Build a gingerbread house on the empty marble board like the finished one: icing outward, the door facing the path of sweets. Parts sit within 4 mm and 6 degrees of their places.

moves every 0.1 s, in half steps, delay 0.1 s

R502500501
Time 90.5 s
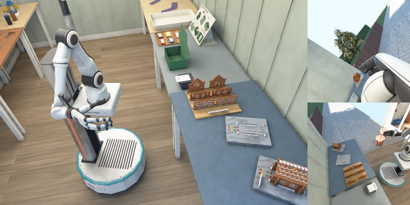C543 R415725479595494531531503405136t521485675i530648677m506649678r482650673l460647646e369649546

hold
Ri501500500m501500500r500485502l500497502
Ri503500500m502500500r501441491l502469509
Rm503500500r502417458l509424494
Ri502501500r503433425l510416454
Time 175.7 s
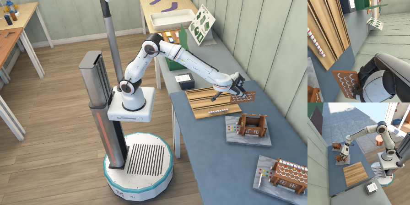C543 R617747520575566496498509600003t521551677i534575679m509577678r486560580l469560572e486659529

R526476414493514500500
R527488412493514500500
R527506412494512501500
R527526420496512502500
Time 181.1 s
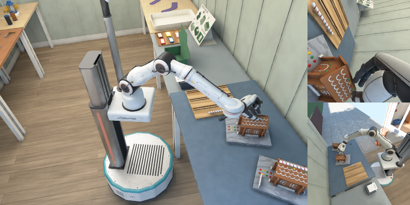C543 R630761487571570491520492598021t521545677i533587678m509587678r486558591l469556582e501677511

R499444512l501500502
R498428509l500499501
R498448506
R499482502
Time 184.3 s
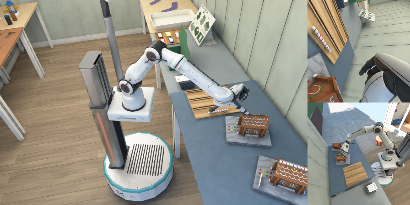C543 R614754505572569497508495600069t521504677i521626678m509562605r486558594l469555584e490664520

R432546559499488502500t500511500i500487500
R436548557499486502500t500510500i500488500
R434550556498486503500t500510500i500488500
R434550556498488503500t500510500i500488500
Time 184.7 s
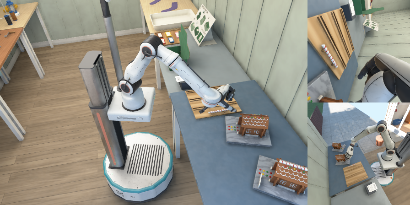C543 R599765518572569503499497600047t521517677i521609678m509562605r486558594l469555584e484659524

R433550557499488502500t500510500i500495500
R434554556499486502500t500510500i500495500
R440552552497486500500t500499500i500499500
R451544541499488502500t500502499i500493499m500500498r500500498l501501499
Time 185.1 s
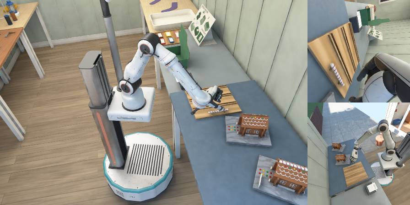C543 R586777530571569508490499599030t521530677i522600678m509562605r486558594l469555584e482657527

R465534529499492502500t500502500i500498500m500500501r500499500l501500500
R482518514t500505500m500500501
R494504505500498503500t500504500r500500501
Rt500502500i500498500
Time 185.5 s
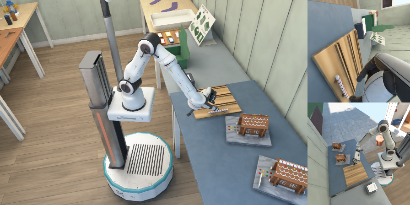C543 R580783535571570510485501599027t521532677i522598678m509561605r486557594l470555584e482657528

Rt500505499i500494499m500501498r500501498l500501498
Rt500501500i500499500m500501500r500500499l500500501
Rt500501500i499502500m500500501r500500501l500500501
R498498499r500500501
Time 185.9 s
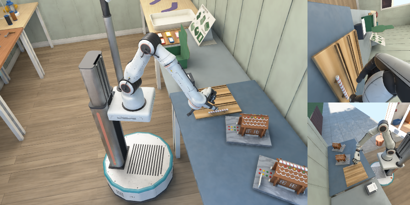C543 R579783536570570511485500599023t521535676i522596678m509562604r486557593l470555584e482657528

hold
R498498499
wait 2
R508516503t500505500i500496500
R515536507
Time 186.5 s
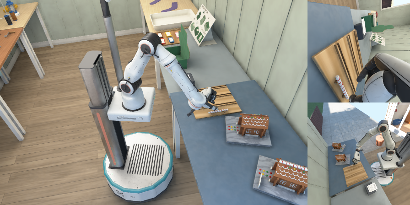C543 R580783535570570511485500599024t521535676i521598678m509562606r486557594l469555585e482657528

R521546506t500504500i500496500
R520546503t500503500i500495500
R518540503t500503500
R515534504t500503500i500495500
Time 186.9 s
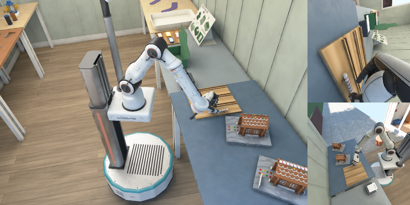C543 R585793536570571511485500599015t522541676i522592678m509562606r486557594l469555585e490662525

R510524503t500504500i500495500
R507514500i500495500
R500506500t499504500i500495500
Rt500504500i501495500
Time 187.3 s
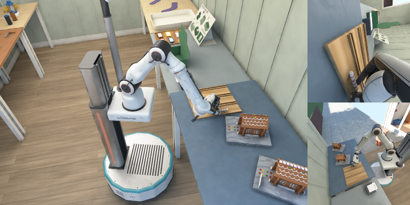C543 R587798537570570511485500599008t522545676i522586678m509562606r486557594l469555585e495666524

R497498500t500504500i501495500
Rt500504500i501495500
Rt500504500i500499500
R498498499t500504500
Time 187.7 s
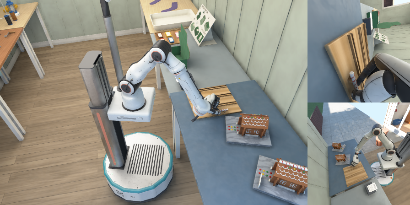C543 R587798537570570511485500599000t522550676i523582679m509562606r486557594l469555585e495666524

Rt500504500
Rt500501499i501494498m500500499
Rt500504498i501490497m500500497r500500497l501501497
Rt501508497i502487496m500499495r500500496l501501496
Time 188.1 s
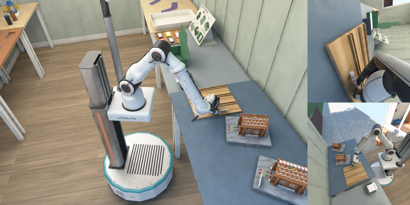C543 R587798537570570511485500599000t522552676i523582678m509562605r486557594l469555585e495666524

Rm500500495r500500496
Rm500500495r500500496l501501496
Ri501490497m500500495r500500496
Rm500500496r500501496l501501497
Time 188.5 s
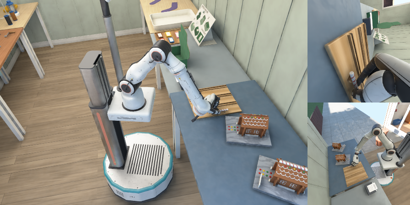C543 R587798537570570511485500599000t522552676i523580678m509562599r486557588l470557579e495666524

R498496499m500500496r500501496l500501497
R498486499m500500496r500501496l500501497
R498474499m500500496r499501496l500501497
R497456500m500501496r499501497l500501497
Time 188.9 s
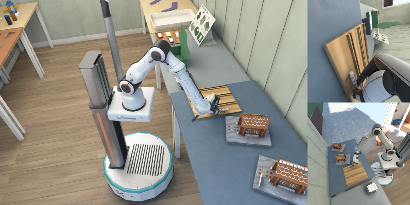C543 R587797537570570511485500599000t522552676i523580678m509562593r486558583l470558575e495666524

R500440497
R511430486500504500500m500501497r500502498
R526428472500508500500
R542428459500510500500
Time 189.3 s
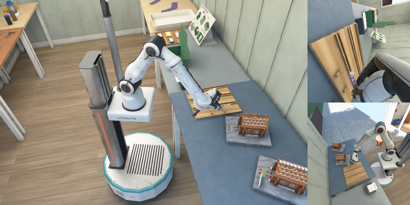C543 R589784535571570509487500599000t522552676i523580678m509563589r486560580l469559573e488660527

R550428448500510500500
R555432442501512498500
R560438438500514497500
R563442435498514499500
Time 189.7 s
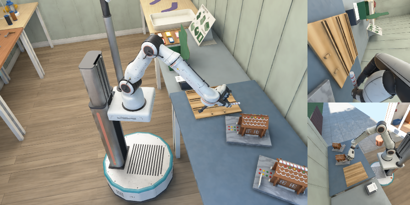C543 R600769523571570503496500600000t522552676i523580678m509564589r486560580l469559573e486659526

R562446436500514500500
R564450433500514497500
R565460432500516497500
R568472429500516497500
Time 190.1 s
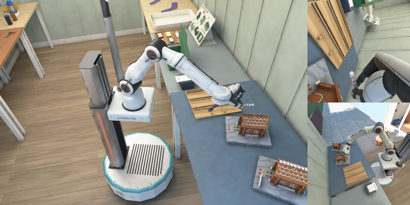C543 R615758508571571496506500600000t522552676i523580678m509564589r486560580l469559573e490663522

R567486430498516496500
R552508446498514496500
R532522469500510497500
R514518485
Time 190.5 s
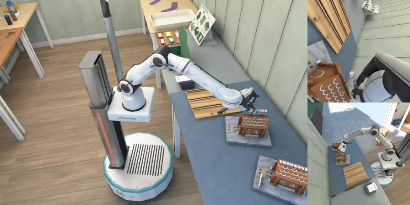C543 R628758494570571489515500599000t522552676i523580678m509564589r486560580l469559573e497671517

hold
R497496500497502498500
hold
hold
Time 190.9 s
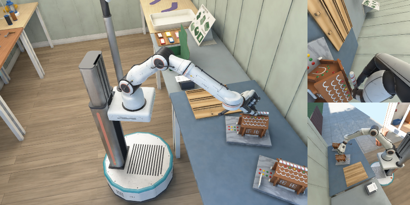C543 R629759493570570487517500598000t522552676i523580678m509564589r486560580l469559573e499672516

R499500502
R499504502501502498500
R499508502
R499510502501504498500
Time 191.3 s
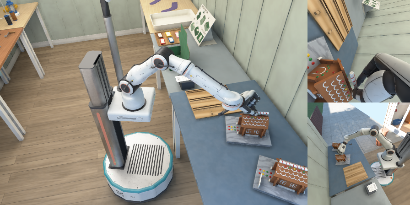C543 R629760493571570487518500598000t522552676i523580678m509564589r486560580l469559573e499672516

R502510501
R500508503500502497500
R499508502
R497506500
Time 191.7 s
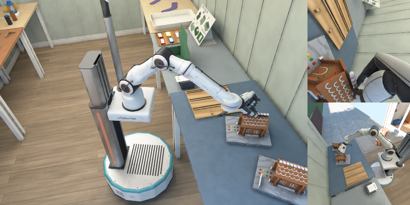C543 R630762493571569486520499598000t522552676i523580678m509564589r486560580l469559573e499673516

R497508500
R497508500
R499508502
R499508502
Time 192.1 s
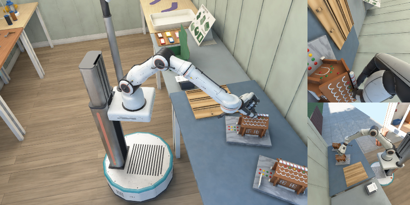C543 R629764493571569486520499598000t522552676i523580678m509564589r486560580l469559573e499673516

R499508502
R497498500
hold
R498496499
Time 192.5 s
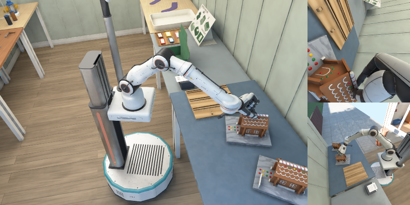C543 R630765493571569486520499598000t522552676i523580678m509564589r486560580l469559573e500673516

hold
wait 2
R497496500t500507498i501492498
Rt500503499i500497499
R497494500t500499500i500501500
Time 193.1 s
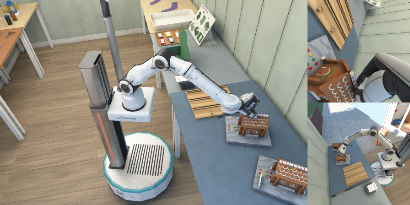C543 R630765493571569486520499598000t521552676i523580678m509564589r486560580l469559573e500673516

R497490500t500499500
R496478502t500498500i500502500
R493464502t500498500i499502500
R484446505t500495500i499506500m500500502r500499501l500499501
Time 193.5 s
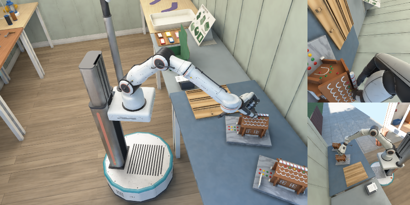C543 R629763493571569486520499598002t521550676i523582678m509563589r486560580l469559573e499672516

R472434506t500490500i499511499m500499507r500499502l501497504
R458430508t500485500i499515499m500496508r500498509l501497508
R447436510t500483500i499517500m499499509r500498507l500499506
R445450508t500482500i499517500r500499504l500499503
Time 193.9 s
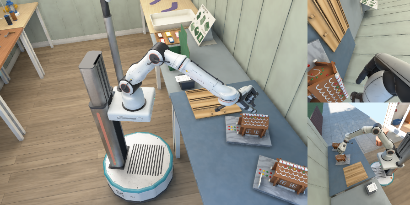C543 R624750494572568485520500598017t521539676i522593678m509561595r486559584l470556577e492665519

R453464509t500486500i500514500m500501506r500500503l501500502
R471480508m500500503r500500503l501500502
Rm500500504r500500503l501500502
Rr500500503l500500503
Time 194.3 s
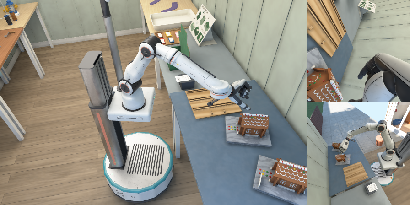C543 R614741496572568485520499598045t521520676i521612678m509562603r486558590l470556581e483659523

Rr500500503
R497498500
hold
hold
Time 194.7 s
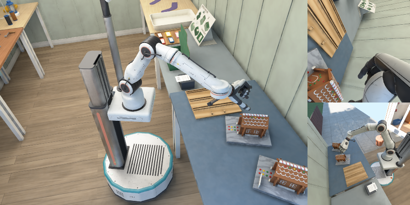C543 R615742496571569486520499598047t521519676i521613678m509562605r486557593l469556584e483659523

hold
hold
hold
hold
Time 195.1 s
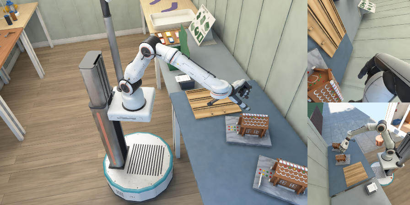C543 R614742496571569486520499598047t521519676i521613678m509562605r486557594l469556584e483659523

hold
hold
hold
hold
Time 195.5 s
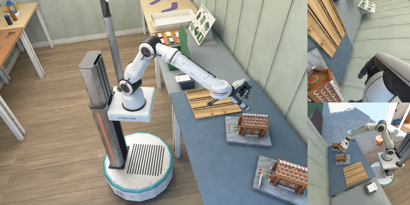C543 R614742496571569486520499598047t521519676i521613678m509562605r486557594l469556584e483659523

done
